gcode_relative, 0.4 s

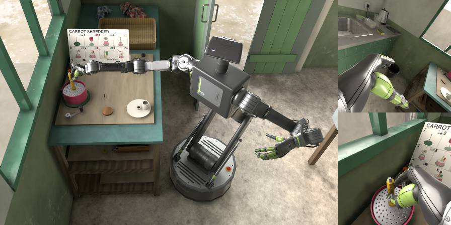R 508 -756 186, 54 -27 -80, -42 -91 3, 4, tips 17 33 124, 17 60 125, 7 45 63, -10 43 56, -22 42 51. L 232 415 377, 12 -86 -50, -99 -14 1, 96, tips 15 12 123, 21 -106 124, 4 -106 125, -13 -107 122, -28 -104 102. Base. Camera 1164 634 1575, -49 -42 -77, -68 73 3

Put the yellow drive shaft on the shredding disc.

T1 G91 G1 X0.3 Y0.6 Z-4.4 A0.0 B0.0 C1.0 S0.4
T2 G91 G1 X-0.4 Y0.1 Z0.0
